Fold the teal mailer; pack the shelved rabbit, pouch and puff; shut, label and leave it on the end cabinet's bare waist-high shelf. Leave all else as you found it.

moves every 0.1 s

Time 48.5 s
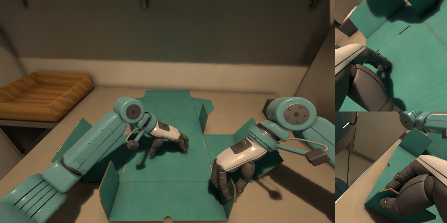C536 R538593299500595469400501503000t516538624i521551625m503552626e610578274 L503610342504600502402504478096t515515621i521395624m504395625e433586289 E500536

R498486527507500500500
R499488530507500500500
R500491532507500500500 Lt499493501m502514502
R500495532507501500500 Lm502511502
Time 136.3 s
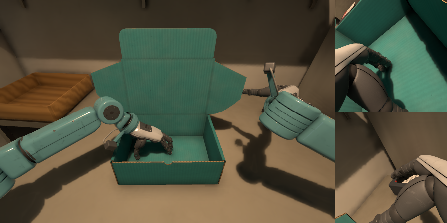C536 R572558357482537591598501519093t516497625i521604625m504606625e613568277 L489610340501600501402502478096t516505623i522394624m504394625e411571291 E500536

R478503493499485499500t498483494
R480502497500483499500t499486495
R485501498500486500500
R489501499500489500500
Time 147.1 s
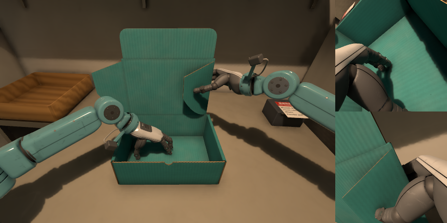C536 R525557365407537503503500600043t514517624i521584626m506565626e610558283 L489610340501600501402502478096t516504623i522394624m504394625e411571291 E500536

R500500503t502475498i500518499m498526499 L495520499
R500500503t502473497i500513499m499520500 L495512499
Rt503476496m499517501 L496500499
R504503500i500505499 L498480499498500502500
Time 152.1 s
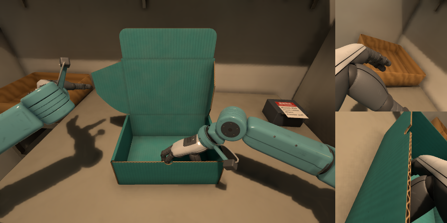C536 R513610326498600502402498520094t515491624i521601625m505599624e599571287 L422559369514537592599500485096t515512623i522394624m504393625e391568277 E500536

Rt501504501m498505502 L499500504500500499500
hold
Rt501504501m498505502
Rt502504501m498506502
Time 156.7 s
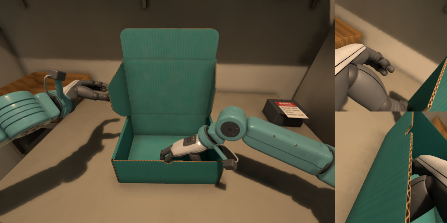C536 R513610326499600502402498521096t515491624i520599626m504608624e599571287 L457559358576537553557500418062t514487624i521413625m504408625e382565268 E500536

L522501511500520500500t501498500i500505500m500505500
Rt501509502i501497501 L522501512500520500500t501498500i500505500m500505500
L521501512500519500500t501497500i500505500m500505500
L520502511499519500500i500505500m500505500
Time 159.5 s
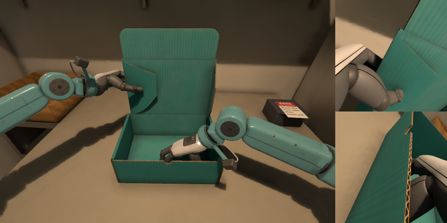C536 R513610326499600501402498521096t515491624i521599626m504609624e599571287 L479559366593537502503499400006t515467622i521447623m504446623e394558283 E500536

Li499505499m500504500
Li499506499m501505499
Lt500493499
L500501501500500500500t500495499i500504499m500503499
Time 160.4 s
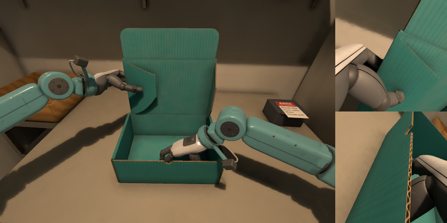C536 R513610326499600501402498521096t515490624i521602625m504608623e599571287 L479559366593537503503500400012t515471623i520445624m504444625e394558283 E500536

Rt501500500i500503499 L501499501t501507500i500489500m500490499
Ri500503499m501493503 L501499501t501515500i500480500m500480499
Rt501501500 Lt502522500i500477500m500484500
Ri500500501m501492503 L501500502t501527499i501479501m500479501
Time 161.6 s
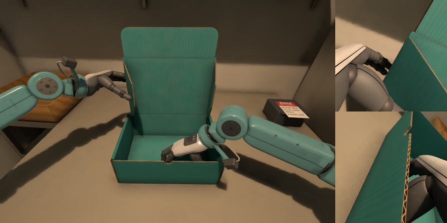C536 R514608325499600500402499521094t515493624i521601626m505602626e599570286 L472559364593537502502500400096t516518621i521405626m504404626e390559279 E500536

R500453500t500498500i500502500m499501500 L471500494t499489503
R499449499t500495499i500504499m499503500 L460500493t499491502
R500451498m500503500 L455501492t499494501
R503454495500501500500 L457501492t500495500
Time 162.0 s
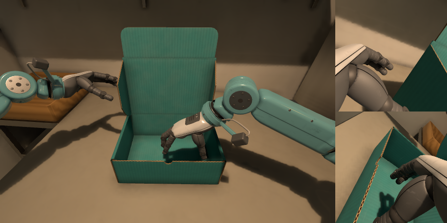C536 R514588325500600500402500521096t515491624i521603625m504603626e598561290 L457559361593537501501500400087t515506624i521405626m504404626e384560272 E500536

R509460489e508478500 L466501491500500501500e486496483
R518470479 L479500485500500504500
R526479470501499500500 L487500474499499508500
R531488466503497499500 L486500462499498512500
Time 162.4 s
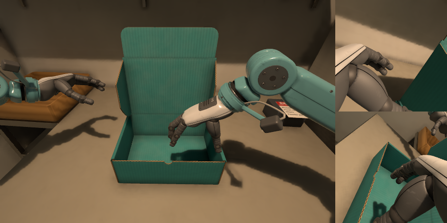C536 R521574317499600501402499522096t515491624i521603625m504604626e605554287 L446559354591542502502499400083t515502624i521405626m504404626e377557263 E500536

R533496466505494499500 L483500453499498515500
R535504467508491499500 L482500450499499516500
R533508470509490499500 L483500451499499516500
R526507477508491499500 L486500455500501516500
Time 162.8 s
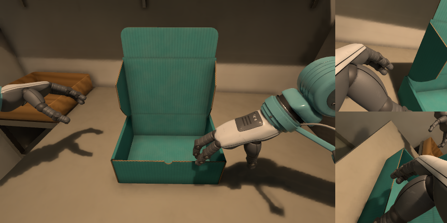C536 R535574303500599512401499511096t515491624i521603625m504604626e620554273 L438560334579561504505500400083t515503624i521405626m504404626e368548245 E500536

R517505485505494499500 L491502462503505515500
R507503494502497499500 L501505473506512513500
L510506483508517512500
R500501501 L514507489509520512500
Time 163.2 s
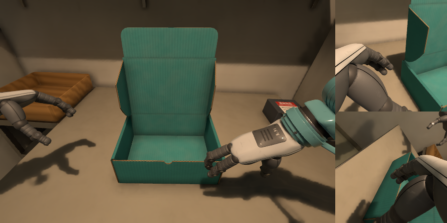C536 R539575300500598517400499505096t515491624i521603625m504604626e624554268 L437561322567574501494506400083t515503624i521405626m504404626e367544237 E500536

L516507490509521511500
L517507490510521511500
L516507490510521511500
L516507489510521511500
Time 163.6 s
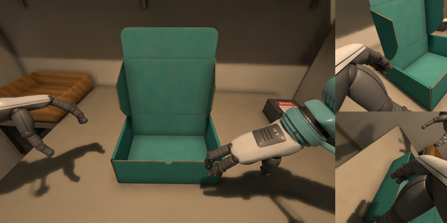C536 R539576300500599517400499505096t515491624i521603625m504604626e624554268 L443565317550586494459517411083t515503624i521405626m504404626e368546242 E500536

L517507489510521511500
L517507489510521511500
L516508489510521511500e505502516
L516508489510521511500
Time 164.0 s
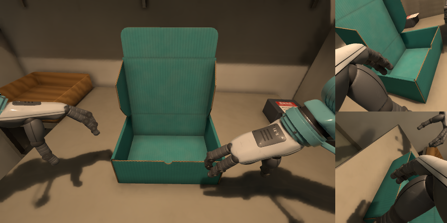C536 R539576300500599517400499505096t515491624i521603625m504604626e624554268 L450569312533594494431520431083t515503624i521405626m504404626e369548248 E500536

L516507489510521511500
L516508488510521511500
L516507488510521511500
L516507488510521511500
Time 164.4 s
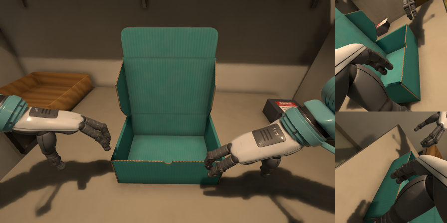C536 R539576300500599517400499505096t515491624i521603625m504604626e624554268 L456572307516599501410515459083t515503624i521405626m504404626e373550256 E500536

L517508488510520510500
L516508488510520510500
L515507489509519510500
L511506491507515508500
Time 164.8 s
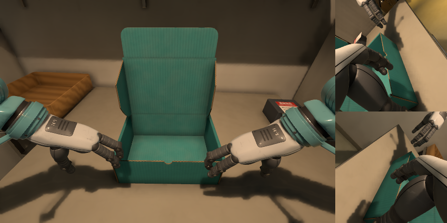C536 R539576300500599517400499505096t515491624i521603625m504604626e624554268 L462575303503599513401505489083t515503624i521405626m504404626e377552265 E500536

L507504494504510506500
L503502497502505503500
hold
hold
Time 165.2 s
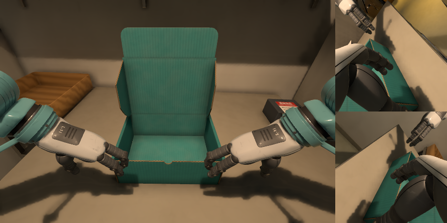C536 R539576300500599517400499505096t515491624i521603625m504604626e624554268 L464576301499598517400499498083t515503624i521405626m504404626e379552268 E500536

L500500500
hold
L500500499
R501499499 L501499498
hold
R500499499
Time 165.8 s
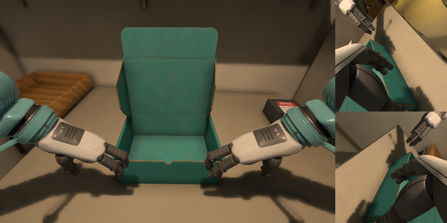C536 R539575299500599517400499505096t515491624i521603625m504604626e625554267 L464576301499599517400500498083t515503624i521405626m504404626e379552268 E500536

hold
hold
R500499500 L500499500
R500496500e500497499 L500495499e500497499
R500489499e498494498 L500489499e502495498
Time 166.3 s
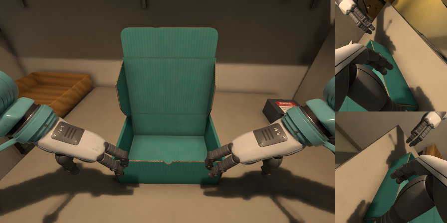C536 R539575299500599517400499505096t515491624i521603625m504604626e624553267 L464576301499599517400500498083t515503624i521405626m504404626e379552268 E500536

R500483499501500500500e497490497 L500483499e504491497
R500478499e496485497 L500478499e504487497
R500473499e495482499 L500473500e505484498
R500470500e495481500 L500471500e505482499
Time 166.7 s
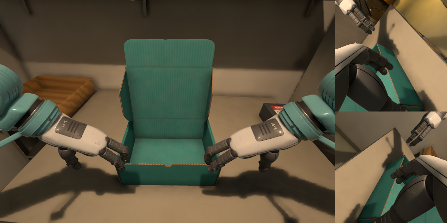C536 R539574303500598518400499505096t515491624i521603625m504604626e623557270 L464575304499599517400500498083t515503624i521405626m504404626e381555271 E500536

R500474500e496481499 L500475500e504482498
R500479500e497482497 L500478500e503483497
R500480501e497482497 L500479500e503483497
R500479500e497482497 L500479500e503482497
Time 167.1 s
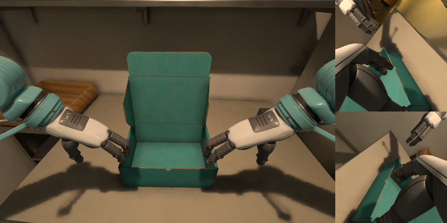C536 R539573306500598518400499505096t515491624i521603625m504604626e621558273 L464574308499599517400500498083t515503624i521405626m504404626e383557274 E500536

R500479500e497482497 L500480501e503482497
R500479501e497481497 L500479501e503482497
R500479501e497481497 L500479500e503482497
R500479500e497481498 L500479500e503482497
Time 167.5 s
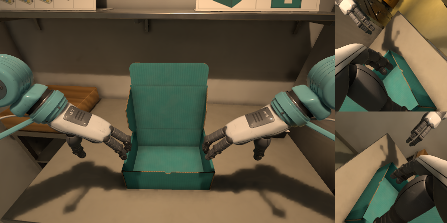C536 R539574310500598518400499505096t515491624i521603625m504604626e620560275 L464574311499599517400500498083t515503624i521405626m504404626e384559276 E500536

R500480500e497483498 L500480500e503483498
R500481500e497484498 L500481501e504485498
R500485501e497485497 L500485501e503487497
R500491501e498490497 L500491500e502491497
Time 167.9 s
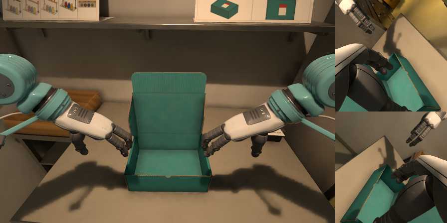C536 R539575312500598518400499505096t515491624i521603625m504604626e618561276 L464576314499599517400500498083t515503624i521405626m504404626e386561277 E500536

R500497500499500500500e498498499 Le502498498
L500499501
hold
hold
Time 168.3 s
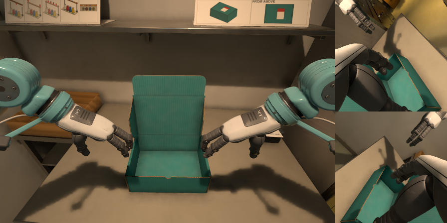C536 R539576313500599517400499505096t515491624i521603625m504604626e618563276 L464577314499599517400500498083t515503624i521405626m504404626e386563277 E500536

hold
R500499500 E496498
E478493
E448484
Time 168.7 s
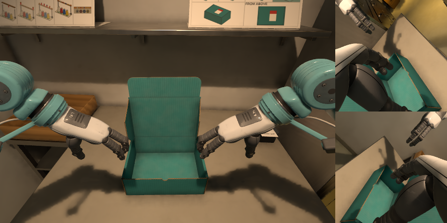C535 R535576315499599517400499500096t515491624i521603625m504604626e615563282 L460577312498599517400500493083t515503624i521405626m504404626e384563271 E497535

E414474
E387466
E372462
E372462
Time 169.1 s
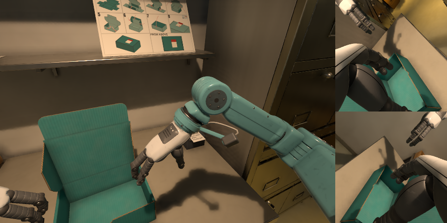C527 R491580319492599515411499453096t515491624i521603625m504604626e577567328 L425580282491599514415500447083t515503624i521405626m504404626e378566211 E469526

E388466
E417475
E452486
hold
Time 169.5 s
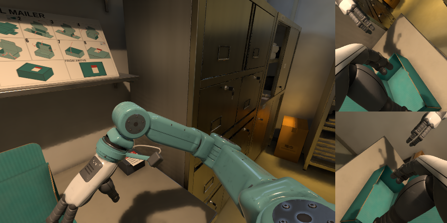C521 R461582310487599511432499427096t515491624i521603625m504604626e539569347 L411583253486599510437500422083t515503624i521405626m504404626e390569170 E450521

hold
hold
hold
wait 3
B500496500
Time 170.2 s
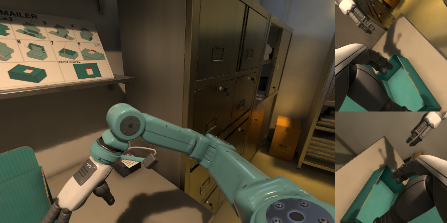C521 R459582309487599511434499425096t515491624i521603625m504604626e536569348 L411583251486599510439500420083t515503624i521405626m504404626e392569167 E448520

B499491500
B498485500
B498479499
B498474499
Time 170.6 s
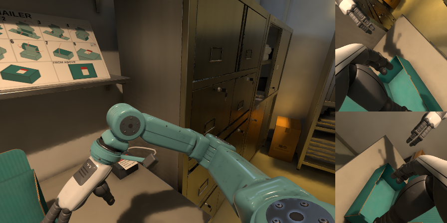C520 R459582309487599511434500425096t515491624i521603625m504604626e536569348 L411583251486599510439500420083t515503624i521405626m504404626e392569167 E448520

B497469499
B496464499
B496459499
B496455499
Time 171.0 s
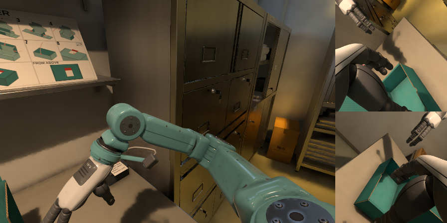C520 R459582309487599511434500425096t515491624i521603625m504604626e536569348 L411583251486599510439500420083t515503624i521405626m504404626e392569167 E448520

B496450499
B495446499
B494443499
B494440499
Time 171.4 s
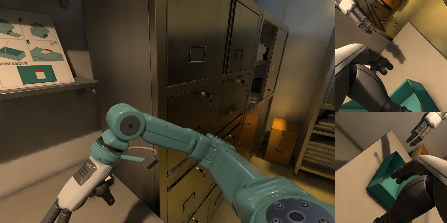C521 R459582309487599511434500425096t515491624i521603625m504604626e536569348 L411583251486599510439500420083t515503624i521405626m504404626e392569167 E448520

B494437498
B494434498
B494432498
B493431499
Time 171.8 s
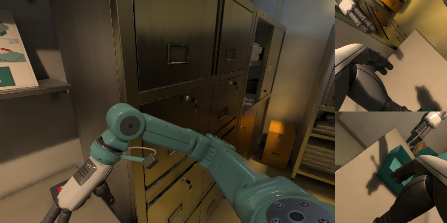C521 R459582309487599511434499425096t515491624i521603625m504604626e536569348 L411583251486599510439500420083t515503624i521405626m504404626e392569167 E448520

B493430499
B493429498
B493428498
B493428498
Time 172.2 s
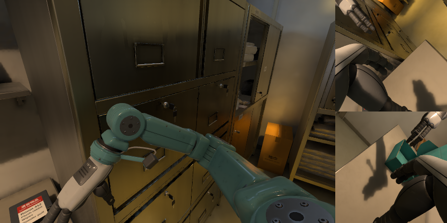C521 R459582309487599511434499425096t515491624i521603625m504604626e536569348 L411583251486599510439500420083t515503624i521405626m504404626e392569167 E448520

B493429498
B493430498
B494431499
B494433499
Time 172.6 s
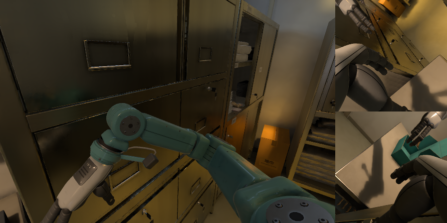C520 R459582309487599511434499425096t515491624i521603625m504604626e536569348 L411583251486599510439500420083t515503624i521405626m504404626e392569167 E448520

B494436498
B494438498
B494441499
B494445499
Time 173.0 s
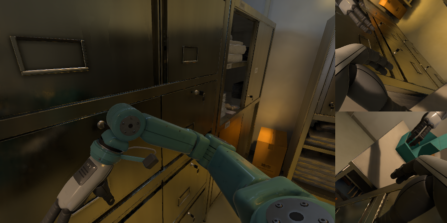C521 R459582309487599511434499425096t515491624i521603625m504604626e538569350 L411583251486599510439500420083t515503624i521405626m504404626e394569169 E448520

B495449499
B496452499
B496456499
B496462499
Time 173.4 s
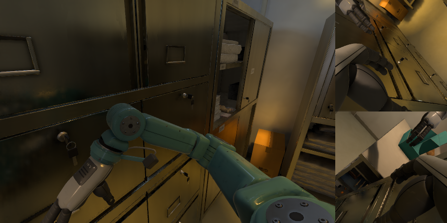C521 R459582309487599511434499425096t515491624i521603625m504604626e536569348 L411583251486599510439500420083t515503624i521405626m504404626e392569167 E448520

B497467499
B497472499
B498477499
B499482500
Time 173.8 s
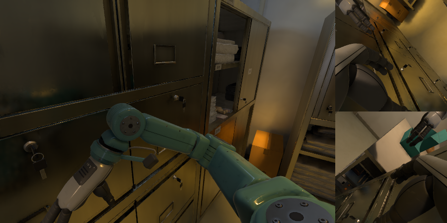C521 R459582309487599511434499425096t515491624i521603625m504604626e536569348 L411583251486599510439499420083t515503624i521405626m504404626e392569167 E448520

B499487500
B499493500
hold
B500496500
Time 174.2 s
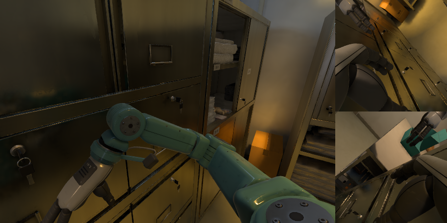C521 R459582309487599511434499425096t515491624i521603625m504604626e536569348 L411583251486599510439499420083t515503624i521405626m504404626e391569167 E448520

B499490500
B498484499
B498478499
B498472499
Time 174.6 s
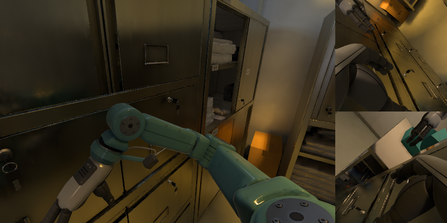C521 R459582309487599511434500425096t515491624i521603625m504604626e537569349 L411583251486599510439500420083t515503624i521405626m504404626e393569168 E448520

B497467499
B496463499
B496458499
L501500500 B496454499
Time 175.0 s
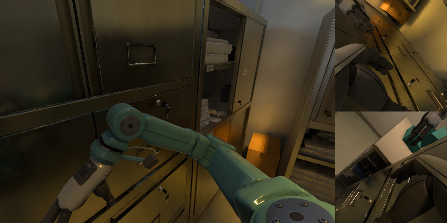C520 R459582309487599511434500425096t515491624i521603625m504604626e536569348 L411583251486599510439500420083t515503624i521405626m504404626e392569167 E448520

B495450499
B495446498
B495442498
B494439498
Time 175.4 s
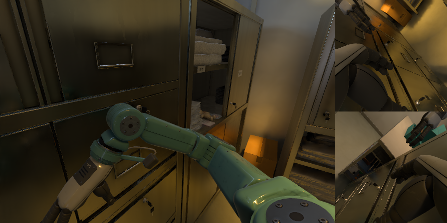C520 R459582309487599511434500425096t515491624i521603625m504604626e536569348 L411583251486599510439500420083t515503624i521405626m504404626e392569167 E448520

B494436498
B494434498
B494432498
B493430498
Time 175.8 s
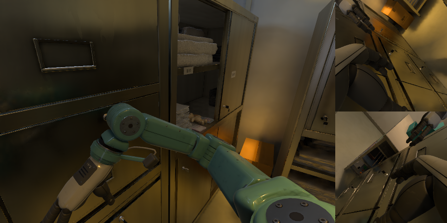C520 R459582309487599511434499425096t515491624i521603625m504604626e536569348 L411583251486599510439500420083t515503624i521405626m504404626e392569167 E448520

B493429498
B493428498
B494428498
B494428498
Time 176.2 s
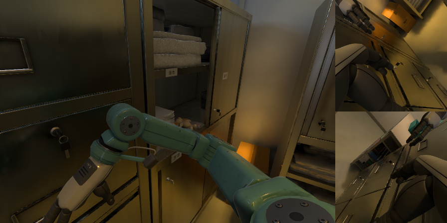C520 R459582309487599511434499425096t515491624i521603625m504604626e539569351 L411583251486599510439500420083t515503624i521405626m504404626e394569170 E448520

B493429498
B493430498
B494432498
B494434498
